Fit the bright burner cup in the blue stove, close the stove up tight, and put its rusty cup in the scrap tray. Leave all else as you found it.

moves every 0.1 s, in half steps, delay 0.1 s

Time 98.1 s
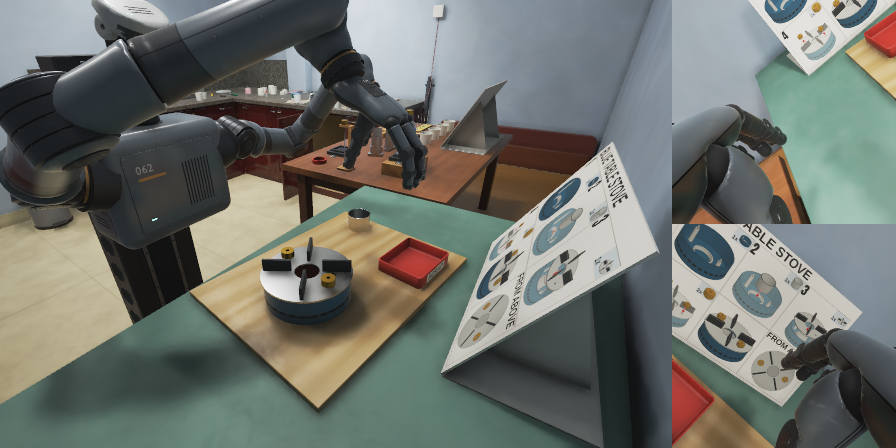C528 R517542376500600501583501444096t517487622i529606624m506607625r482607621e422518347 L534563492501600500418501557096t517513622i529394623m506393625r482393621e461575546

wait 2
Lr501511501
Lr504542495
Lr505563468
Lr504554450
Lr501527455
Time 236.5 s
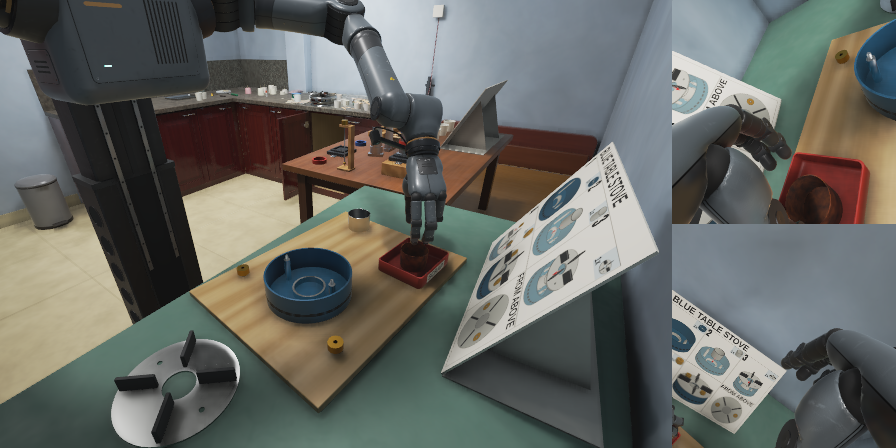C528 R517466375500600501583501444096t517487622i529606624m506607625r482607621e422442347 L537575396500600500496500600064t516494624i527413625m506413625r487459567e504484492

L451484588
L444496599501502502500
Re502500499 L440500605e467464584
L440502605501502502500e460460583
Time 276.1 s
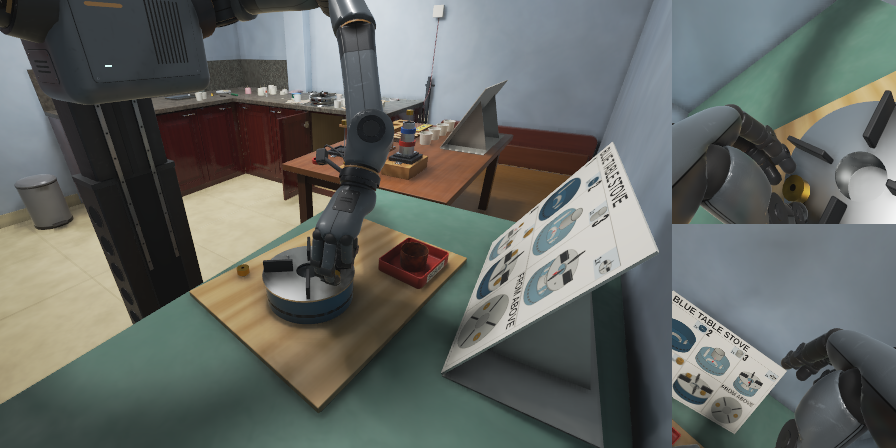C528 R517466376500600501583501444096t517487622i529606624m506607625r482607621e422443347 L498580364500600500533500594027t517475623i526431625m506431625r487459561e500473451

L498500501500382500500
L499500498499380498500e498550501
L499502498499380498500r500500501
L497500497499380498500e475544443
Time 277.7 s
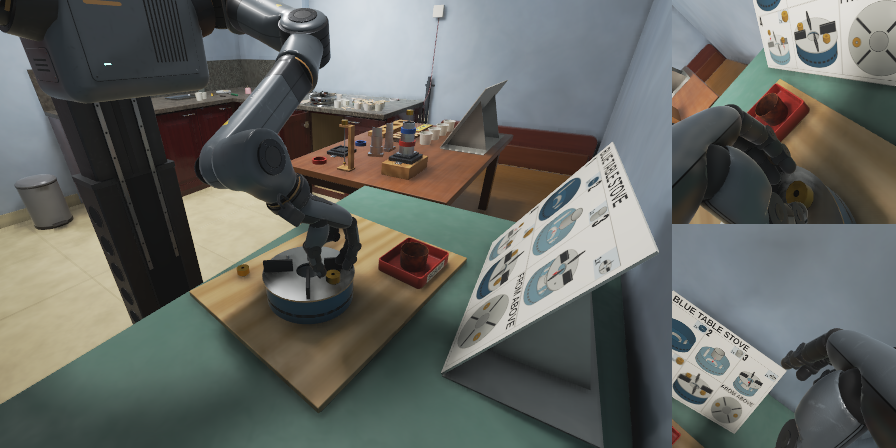C528 R517466376500600501583501444096t517487622i529606624m506607625r482607621e422443347 L498579364500600500418500443027t517475623i526431625m506431624r487460567e485498433

L499524496t500496500i499506499m500505500
L502514499i499505500
Lt500497500i500504500m500505500
Lt499497500i500504500m500505500
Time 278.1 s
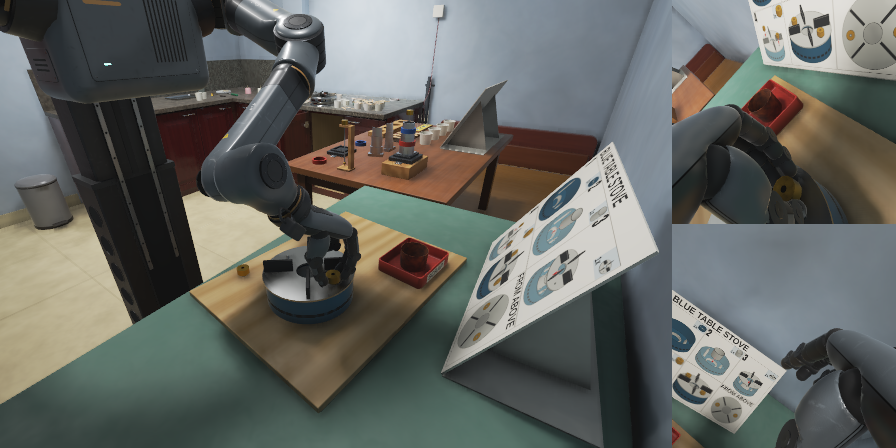C528 R517466375500600501583501444096t517487622i529606623m506607625r482607621e422443347 L498584363500600500418500443020t517472623i525436625m506435624r487460567e483501431

L498500501t499502500i500505500m500499500
L498502501500504500500t500497499i500501499m500501499
L498502501500526500500t501489497i500504498m500504497r500500498
L498502501500552500500t502482495i499507497m500509497r500500497e534478528
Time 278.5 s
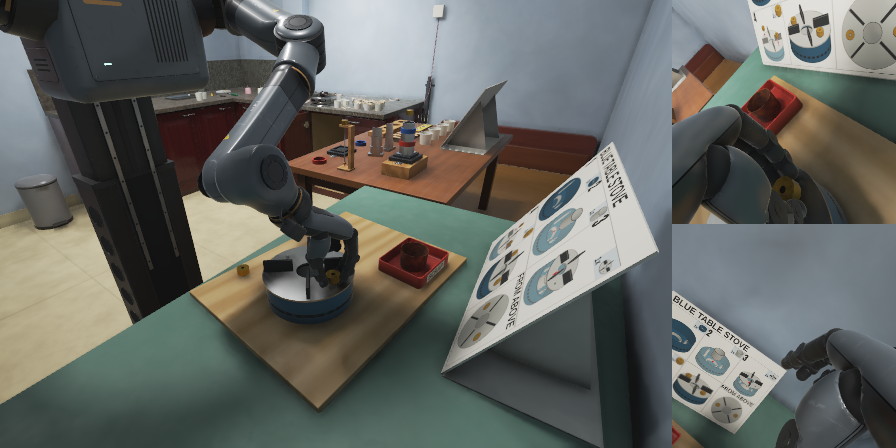C528 R517466376500600501583501444096t517487622i529606623m506607625r482607621e422443347 L498584363500600500417500444019t517473623i525438625m506436624r487460567e483501432

L500500500500582500500t501482495i499509497m500509497
L501500502501606502500r500500497e556454556
L501500504501616502500i499509498m500509497r500500497
L501502504501620502500e550446567
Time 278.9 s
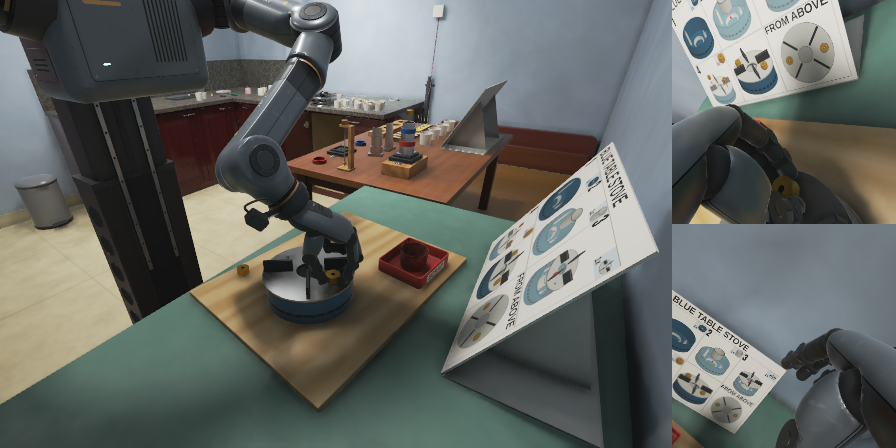C528 R517466376500600501583501444096t517487622i529606623m506607625r482607621e422443347 L497584363500600500400500497015t517470623i525438624m506437624r487460563e492494440

L504502505501620502500m500508497r500500497
L504502505501620502500e532458561
L504502505501618502500
L506502504501620502500t501482494r500499497e511464524
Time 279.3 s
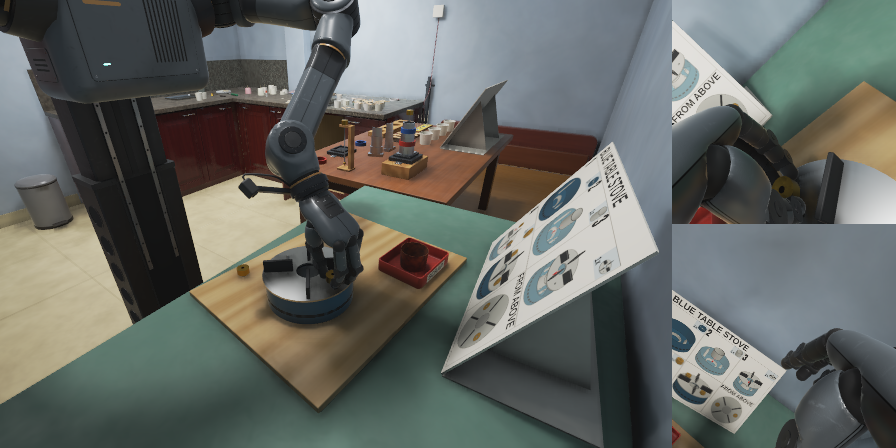C528 R517466376500600501583501444096t517487622i529606624m506607625r482607621e422443347 L497584363500600500444500583015t517470623i525439624m506438624r487460560e502482455

L508504504501620502500
L510504503500620500500
Re500500500 L511502500500620500500e481502452
L510502498501614502500r500498499e473530444
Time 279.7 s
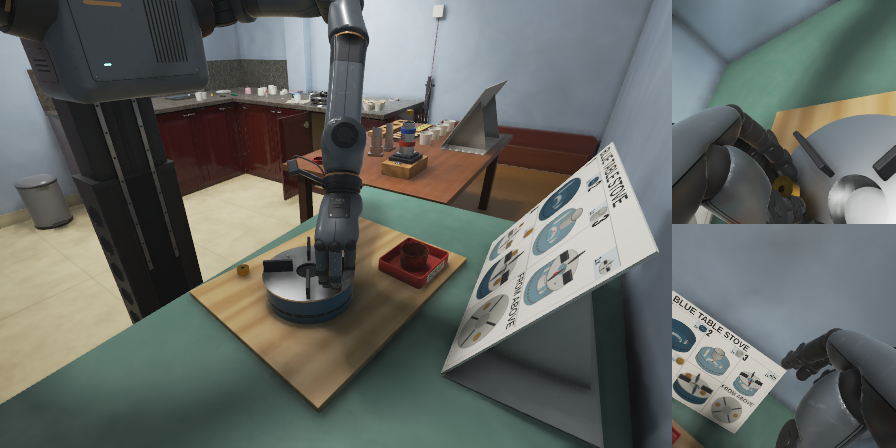C528 R517466376500600501583501444096t517487622i529606624m506607625r482607621e422443347 L497584364501600500518500598015t518470623i525439624m506438624r487459557e501477453

L509502497501594502500e474550450
L509500497500568500500t500487497i500506498m500506498r500499500e480558467
L508500497502538499500t500496499i500502499m500502499r500501501e485540482
Lt500501500i500499500m500499500
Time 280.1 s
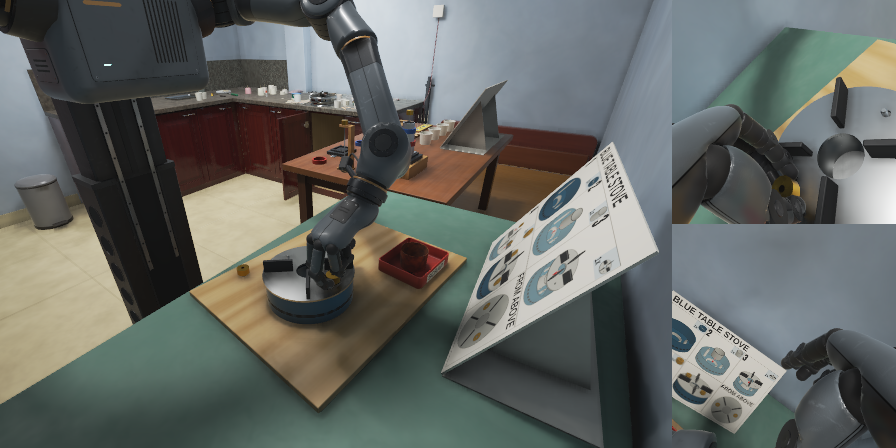C528 R517466376500600501583501444096t517487622i529606623m506607625r482607621e422443347 L497584364500600499579501561015t518470623i525438625m506437624r486457556e496487443

Lt500502500m500499500
Lt500502500i500499500m500499500
Lt500502500i500498500m500498500
Lt500504500i500497500m500497500
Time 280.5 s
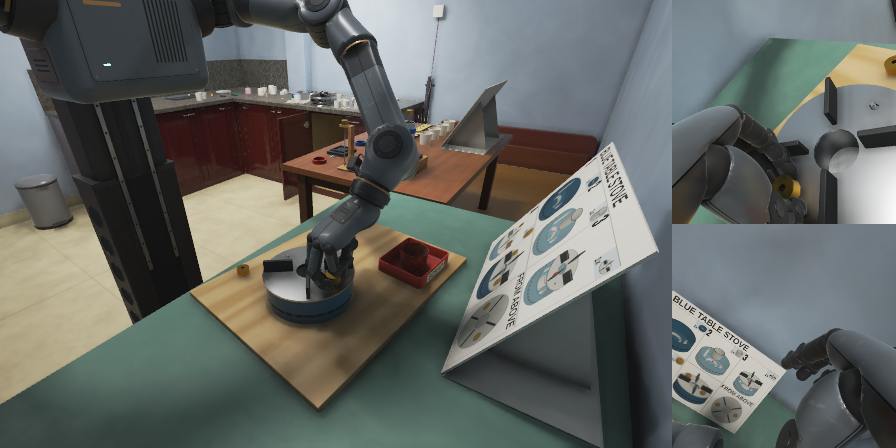C528 R517466376500600501583501444096t517487622i529606623m506607625r482607621e422443347 L498584364500600500581500559020t518472623i525435625m506435625r487458557e496487443

Lt500503500
Lt500501500
hold
L499498498500496500500
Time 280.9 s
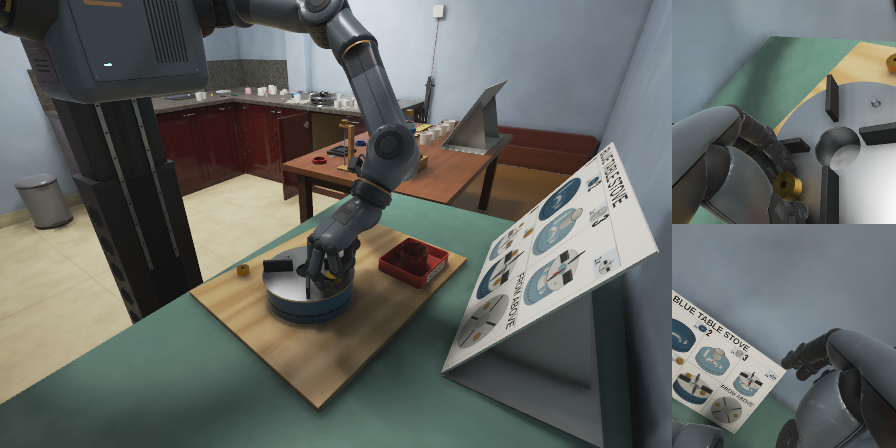C528 R517466376500600501583501444096t517487622i529606624m506607625r482607621e422443347 L498584364500600500580500559025t518475623i525433625m506432625r487458557e496487443

L500490500500476500500
L500482500500448500500t499500500i500498500m500499500r500501503
L500480500497418499500t499501500r500501505
L498482501497394499500r500501505
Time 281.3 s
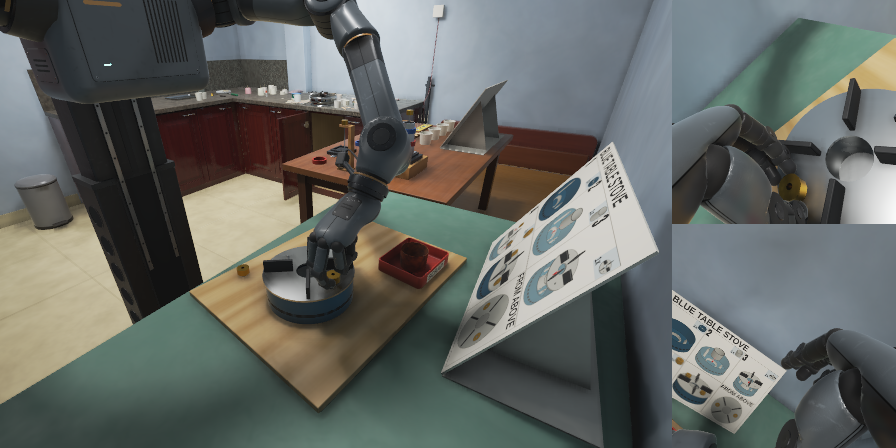C528 R517466375500600501583501444096t517487622i529606623m506607625r482607621e422443347 L498582363500600501562500578026t518474623i525432625m506432625r487459559e498483447

L498486501497382499500r500501505
L498492501497380499500r500501504
L497498499499380498500r500500504
L497500497500380500500
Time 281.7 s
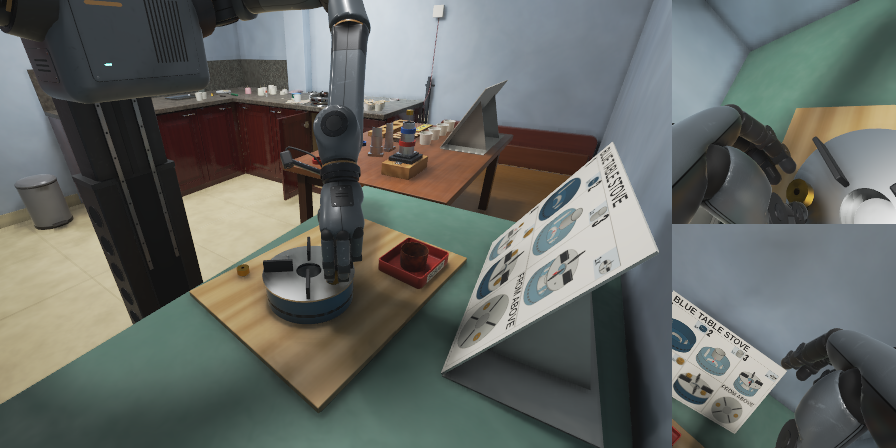C528 R517466376500600501583501444096t517487622i529606624m506607625r482607621e422443347 L498579363499600499470500595027t517475623i526431625m506431625r487460565e501471452

L497502499499380498500
L500500500501380497500e469516437
L498500501501380497500e462524431
L497500499501380497500
